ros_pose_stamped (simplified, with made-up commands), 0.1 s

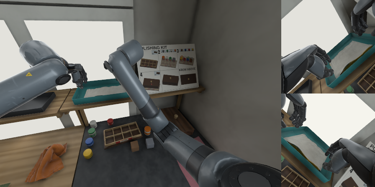R 648 -157 480, 24 0 -97, 97 0 24, 23, tips 17 27 123, 25 67 125, 6 66 124, -14 66 121. L 680 24 483, 22 -9 -97, -92 32 -24, 23, tips 17 -27 124, 25 -66 125, 6 -67 125, -14 -67 121. Base. Head -25 32. Camera 132 -38 720, 77 -36 -53, -42 -91 0
right_pose: {position: {x: 0.6484, y: -0.1572, z: 0.4805}, orientation: {x: 0.703, y: 0.701, z: 0.085, w: 0.085}}
right_gripper: {position: 0.0233}
right_thumb: {thumb_x: 0.0171, thumb_y: 0.0269, thumb_z: 0.1232}
right_index: {index_x: 0.0253, index_y: 0.0668, index_z: 0.1248}
right_middle: {middle_x: 0.0056, middle_y: 0.0665, middle_z: 0.1242}
right_ring: {ring_x: -0.0143, ring_y: 0.0664, ring_z: 0.1210}
left_pose: {position: {x: 0.6803, y: 0.0241, z: 0.4832}, orientation: {x: -0.574, y: 0.810, z: -0.100, w: 0.067}}
left_gripper: {position: 0.0229}
left_thumb: {thumb_x: 0.0168, thumb_y: -0.0271, thumb_z: 0.1236}
left_index: {index_x: 0.0253, index_y: -0.0663, index_z: 0.1245}
left_middle: {middle_x: 0.0056, middle_y: -0.0667, middle_z: 0.1248}
left_ring: {ring_x: -0.0144, ring_y: -0.0669, ring_z: 0.1210}
base: {forward: 0.0000, left: 0.0000, turn_left: 0.000}
head: {pan: -0.438, tilt: 0.559}

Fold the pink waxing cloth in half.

right_pose: {position: {x: 0.6454, y: -0.1561, z: 0.4800}, orientation: {x: 0.703, y: 0.701, z: 0.085, w: 0.085}}
right_gripper: {position: 0.0265}
right_thumb: {thumb_x: 0.0170, thumb_y: 0.0238, thumb_z: 0.1232}
right_index: {index_x: 0.0257, index_y: 0.0698, index_z: 0.1248}
right_middle: {middle_x: 0.0056, middle_y: 0.0694, middle_z: 0.1242}
right_ring: {ring_x: -0.0148, ring_y: 0.0695, ring_z: 0.1210}
left_pose: {position: {x: 0.6775, y: 0.0249, z: 0.4825}, orientation: {x: -0.574, y: 0.810, z: -0.100, w: 0.067}}
left_gripper: {position: 0.0257}
left_thumb: {thumb_x: 0.0167, thumb_y: -0.0242, thumb_z: 0.1235}
left_index: {index_x: 0.0257, index_y: -0.0693, index_z: 0.1245}
left_middle: {middle_x: 0.0056, middle_y: -0.0692, middle_z: 0.1248}
left_ring: {ring_x: -0.0143, ring_y: -0.0694, ring_z: 0.1211}
